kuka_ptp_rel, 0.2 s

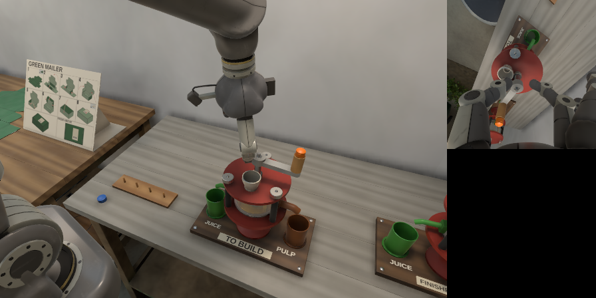R joints -7 1 -24 113 -20 71 -80, 490 -135 297, 9 -4 -99, 73 68 4, 34, tips 0 -31 175, 30 123 158, 0 26 177, -30 121 160. Torso joints 704. Base. Camera 96 -404 658, 60 51 -61, 63 -78 -3

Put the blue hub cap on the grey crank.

PTP_REL {A1 -2.95, A2 -4.86, A3 3.43, A4 4.87, A5 -1.97, A6 0.05, A7 5.35}
GRIP(38.2)
